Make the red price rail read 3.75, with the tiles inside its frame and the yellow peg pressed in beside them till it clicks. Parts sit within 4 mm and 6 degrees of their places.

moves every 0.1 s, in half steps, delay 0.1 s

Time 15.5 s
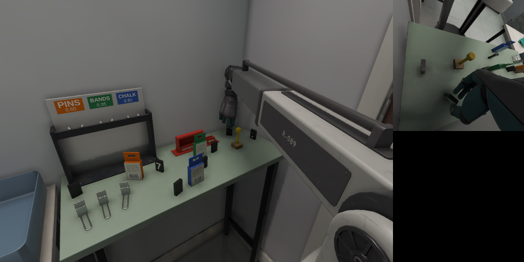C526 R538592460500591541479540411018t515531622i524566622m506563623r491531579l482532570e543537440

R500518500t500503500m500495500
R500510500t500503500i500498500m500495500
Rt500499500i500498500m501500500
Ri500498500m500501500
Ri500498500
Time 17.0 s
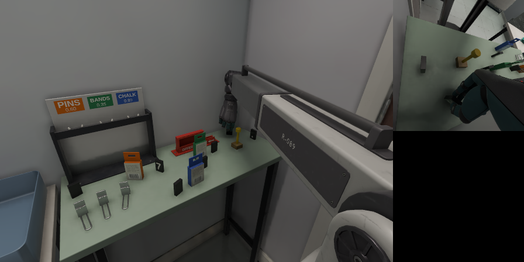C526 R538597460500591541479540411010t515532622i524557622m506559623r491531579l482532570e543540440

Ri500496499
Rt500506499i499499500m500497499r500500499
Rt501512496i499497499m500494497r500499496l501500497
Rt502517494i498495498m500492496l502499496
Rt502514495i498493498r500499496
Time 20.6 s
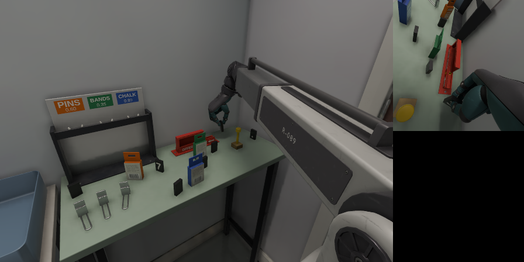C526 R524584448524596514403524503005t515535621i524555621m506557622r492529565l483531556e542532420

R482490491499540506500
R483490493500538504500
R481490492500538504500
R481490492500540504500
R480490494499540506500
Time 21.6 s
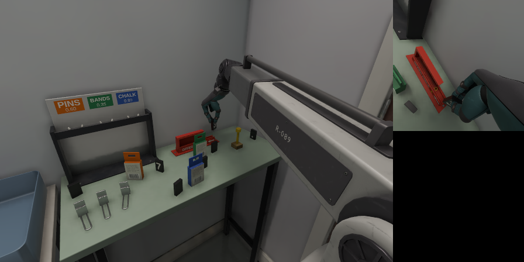C526 R515579443519598497427516566005t515535621i524555621m507557623r492529564l483531556e534529405

R484496496500540504500
R486500497502538505500
R490506497503534504500
R494512499501524503500
R497516501499512502500
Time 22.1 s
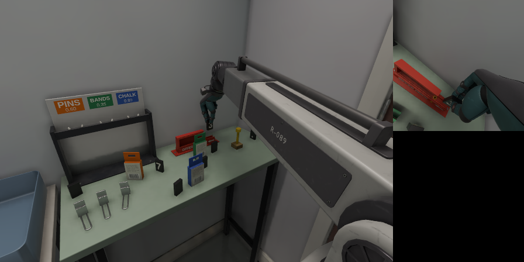C526 R511579442513599493452513587005t515535621i524555621m507557623r492529564l483531556e528529399

R499512502500506500500
R500506500
R500502500
hold
hold
R501512503504502502500
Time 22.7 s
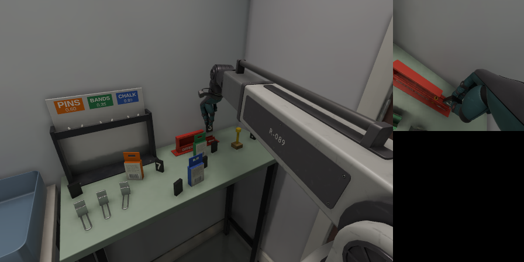C526 R511582441512599492456513589005t515535621i524555621m507557623r492529564l483531556e527531398

R500522504507504504500
R500528504506504506500
R501526503504502505500
R501520503504502502500
R501516503
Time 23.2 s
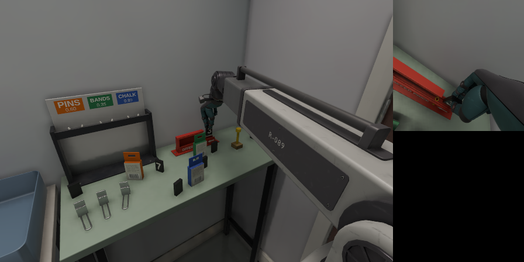C526 R511587442509600496457508590005t515535621i524555621m507557623r492529564l483531556e528536397

R499514502
R500512500
R500510500
R499510502
hold
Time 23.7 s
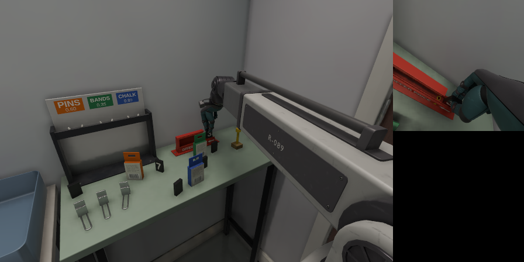C526 R511590442509600497458507590005t515535621i524555621m507557623r492529564l483531556e528539396

hold
hold
hold
R500502500t502508497i498495498m499495498r500500499
R498502499t500502500i500499500m500499500r500500499
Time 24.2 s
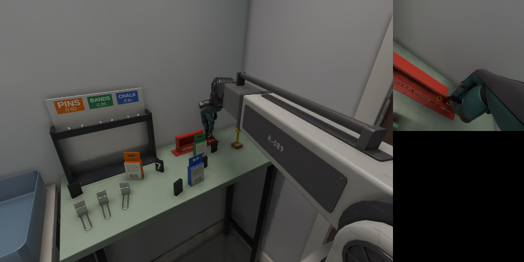C526 R511591442509600497458507590005t514535621i524555621m507557623r492529564l483531556e528540396

R498502499t500499500i500501500m500501500r499500500
Rr499500500
Ri500501500m500501499r500500499
R499500502t500499500m500501500r500500499
R499486502502502501500t501497500i500504501m500504500
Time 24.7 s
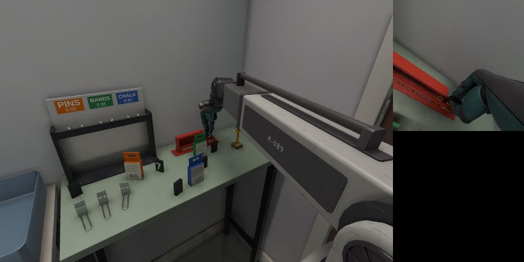C526 R511591442509600497458507590009t514533622i524556622m507559623r492529565l483531556e528540396

R502472501502506501500t501494500i500509501m500507500r500500503l500500505
R510466503501516503500r500501507
R521468507503526504500t500498500r500501505l499501509
R535476507504534505500t500501500r499500503l499500505
R544482507506538506500r499501503l500500506
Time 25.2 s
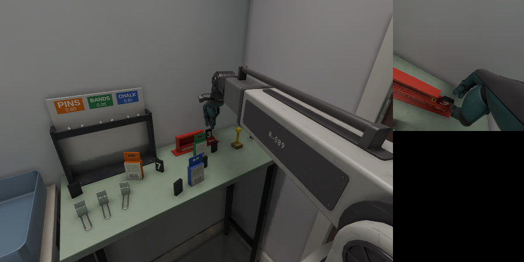C526 R514584443506600497471504595022t515528622i524565623m507566623r492529571l482531563e528535395

R548490508506538506500r499501503l500500505
R551494507507538504500r500501503
R551496507505538503500r500501503
R553498508505538503500r500501503l501501502
R553500508506538501500
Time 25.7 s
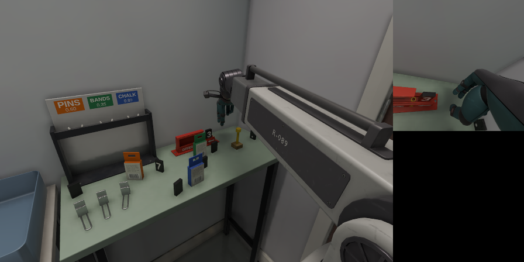C526 R526582445501600501505499600021t515529622i524565623m507566623r492531576l482531569e533534392

R554500506508540502500l500501502
R551500507508538502500
R551500507506538501500
R553500508507538499500
R553500508507538499500
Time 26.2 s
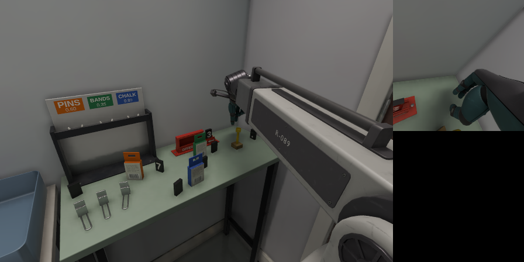C526 R540582447500600507539493592021t515529622i524565623m507566623r491531578l482532570e537536391

R551500507507538499500
R549502506507538499500
R549504506506538497500
R551504507506540497500
R548506508506540497500
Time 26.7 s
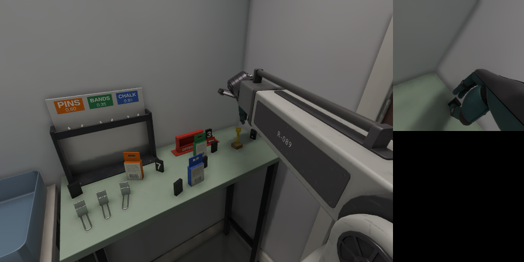C526 R554582448504599513568487573021t515529622i524565623m507566623r491531578l482532570e539537394

R544510507506538497500
R533518506505534498500
R524522506505528498500
R512524504504518497500
R504522502501510498500
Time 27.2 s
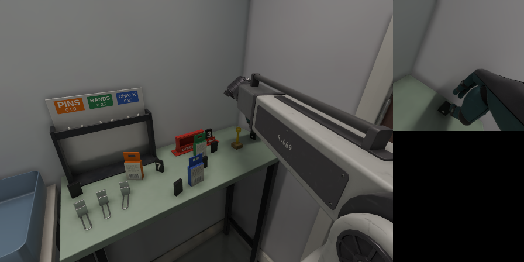C526 R564586450510598516586483548021t515529622i524565623m507566623r491531578l482532570e540542400

R499514502
hold
hold
R500502500
hold
hold
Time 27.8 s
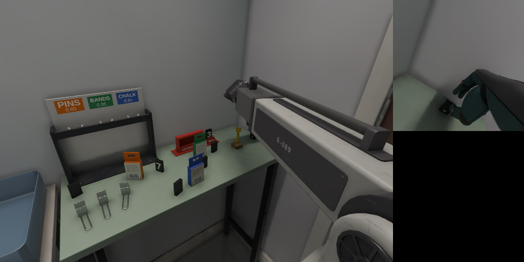C526 R564588450511598516587483546021t515529622i524565623m507566623r491531578l482532570e540545401

R499500502
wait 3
R499510502
R499522502498498499500
R499532502
R501532503
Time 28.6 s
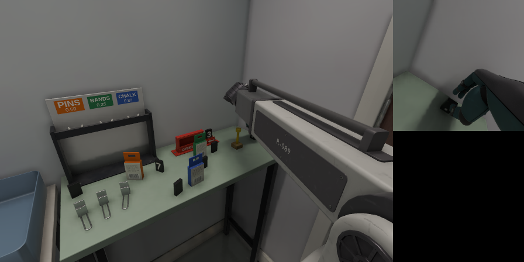C526 R564591450511598516587483547021t515529622i524565623m507566623r491531578l482532570e540546401

R501522503
hold
hold
hold
R499506502t500503500i500494499m500497500
R501510503t500504500i500493499m500495500
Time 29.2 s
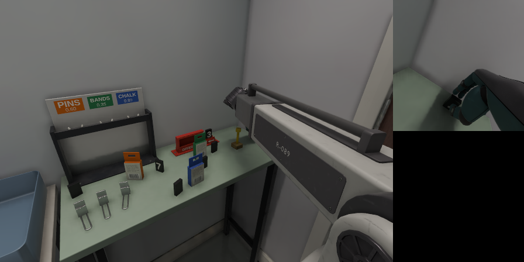C526 R564595450511598516587483547021t515529622i524565623m507566623r491531578l482532570e540550401

R502508501i500493499m500495500
Rt500504500i500495499m500495500
Ri500495498m500495500
Rt500504500i500495498m500495500
Rt500499500i499500500m500495500
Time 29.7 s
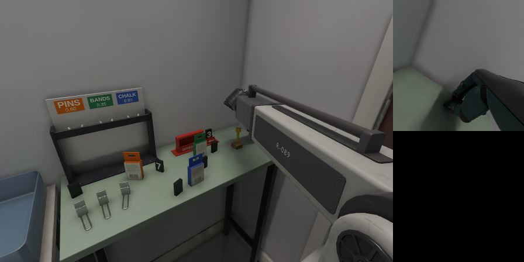C526 R564596450511598516587483547008t515534622i524556621m507558623r491531578l482532570e540551401

Rt501504498i499500500m499499499r500500499
R499502502t501511496i498497499m499497497r500499496l501500498
Rt502516494i498494498m499495497l502499496
Ri499493498m500494497r500499496
Rt501513495r500499496l502500496
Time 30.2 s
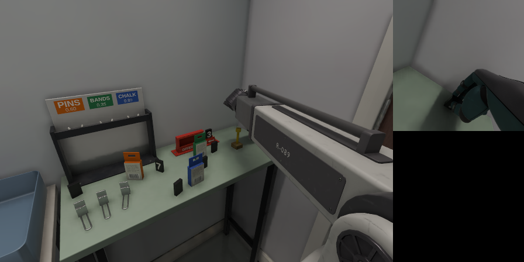C526 R564596450511598516587483547006t515536621i523556621m506557622r492531575l482531567e540551401

R499490502r500499496l502500496
R497474501500498500500r500499496l501499496
R491464500500490500500i498493498r500499496l501499496
R483464498500476500500
R472468497499466502500r500499496l501500497
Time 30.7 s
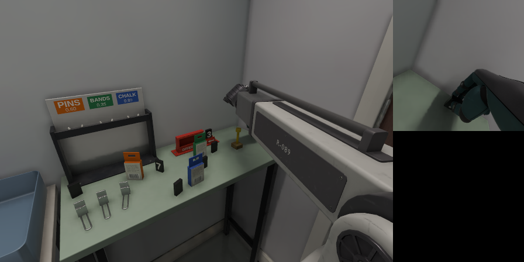C526 R563591450510598516584483551005t515536621i524555621m507557622r492529570l484530561e540548401

R466474495499462502500
R461480497499462502500r500499496
R459484496499460502500r500500496l500501499
R456486497496460503500
R456488497496460503500
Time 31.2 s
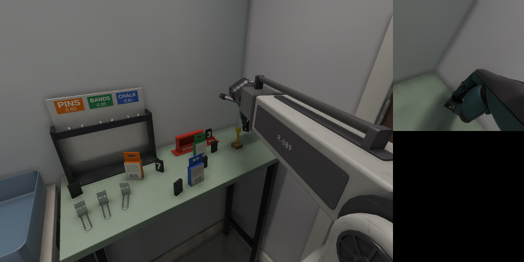C526 R553585449503598517562484577005t515535621i523555621m507557622r492528566l484531557e541542393

R455488499498460504500
R456488497499460502500r500500497
R456488497497460501500
R455488499496460503500
R457490500496460503500
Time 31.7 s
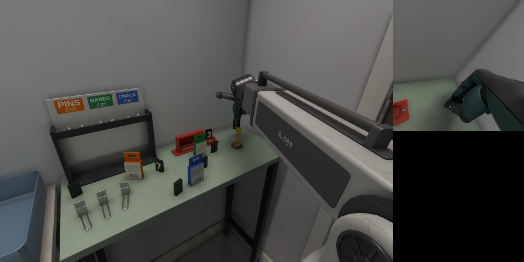C526 R542582448497599515531487594005t515535621i523555621m507557622r492528564l483531557e541538388

R455490499496460503500
R455490499496460503500
R455490499497460501500
R457492500497460501500
R458492498497460501500
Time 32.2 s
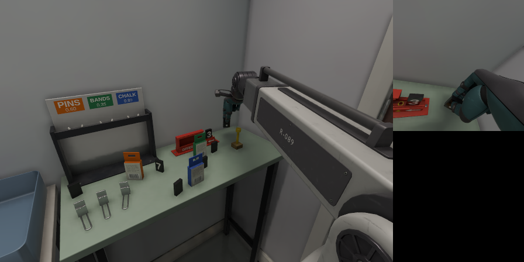C526 R530579447492599510496490599005t515535621i523555621m507557622r492528564l483531557e542535389

R458494498495460502500
R460498499495460502500
R466504500497462501500
R473510499497464501500
R484516500497474501500
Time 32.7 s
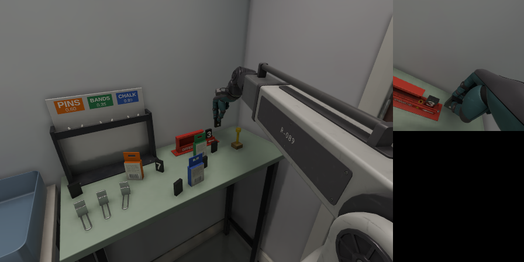C526 R520578446490599505462492592005t515535621i523555621m507557622r492528564l483531557e542533394

R492518502497486501500
R497516501498494499500
hold
hold
R501502503499500502500
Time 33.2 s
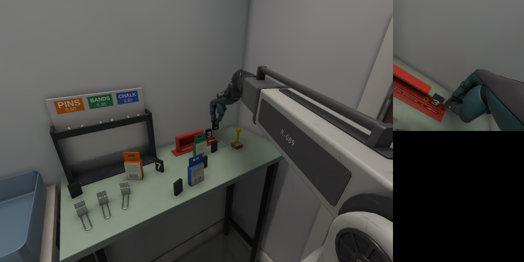C526 R518582446490599502453493588005t515535621i523555621m507557622r492528564l483531557e543536397

hold
hold
hold
R499510502498502504500
R498518504496504507500
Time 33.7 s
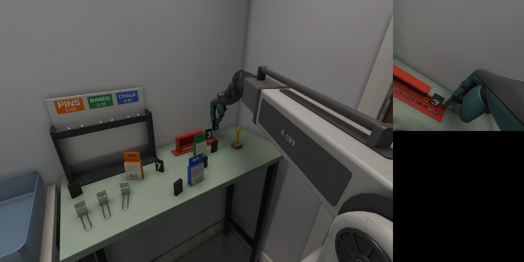C526 R519582446489599502453493588005t515535621i523555621m507557622r492528564l483531557e543536398

R500524504496504507500
R500522504497504505500
R500518504
R499512502498502504500
R496510498
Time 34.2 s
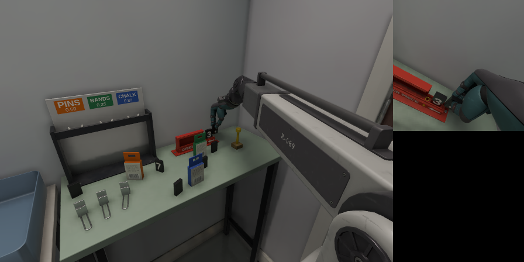C526 R518587447484599500456493589005t515535621i523555621m507557622r492528564l483531557e545541399

R493508496
R488508493
R484506491
R481506490
R481506490
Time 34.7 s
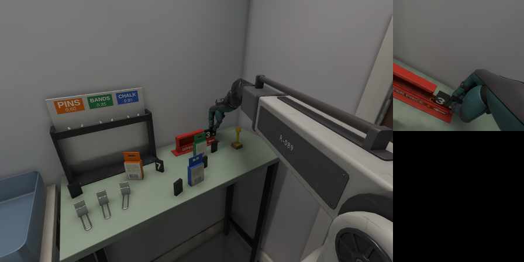C526 R516589445483599499456493590005t515535621i523555621m507557622r492528564l483531557e543543398

R482506491
R484506491
R487506495
R490504497
hold
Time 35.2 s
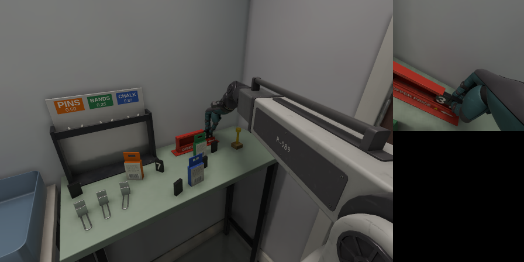C526 R512591443483599499456493590005t515535621i523555621m507557622r492528564l483531557e540544395

hold
R500500500
hold
Rt501510497i499495499m499496499l501500500
R499502502t500503499i500498499m500499499r500500499l501500500
R497502501t500499500i500501500m500501500r500500501l500500501
Rr500500501l500500501
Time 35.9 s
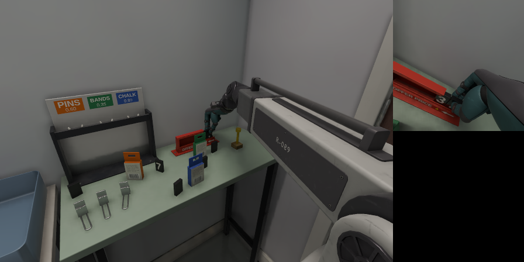C526 R511591442483599499456493590007t514534622i524555621m506557622r493528564l483531556e539544395

Rm500501500r500500499
Rt500499500i500501501m500501500r500500499
R500498500t500497500i500503501m500503500
R498484499501502498500t501493500i500509501m500507500r500500503l500500503
R495468497501506498500t501493500i500511501m500508500r499500503l500500505
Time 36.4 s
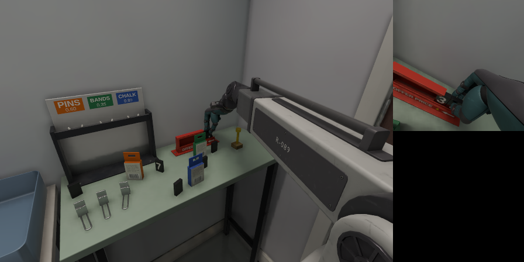C526 R511590442483599499456493590013t514532622i524558622m507560623r493528565l483531557e539544395

R483454482501514498500t501496500m500506500r499502507l499501509
R467452464500524496500t500499500i500504500r499501506l499501506
R446462444499534493500
R429476433499538493500r500501503l500501502
R419484423498540495500r500501503l500501502
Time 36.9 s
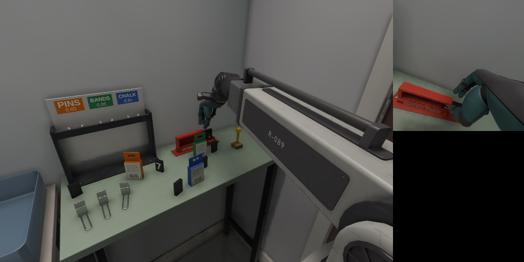C526 R503580433487599502475494597026t515526622i524568623m507568623r492529573l482532565e530535385

R418492420497538494500r500502504l501501505
R418498420497538494500
R419504418497538494500l500500502
R420506416497540494500l500500501
R424510418496540495500l500500501
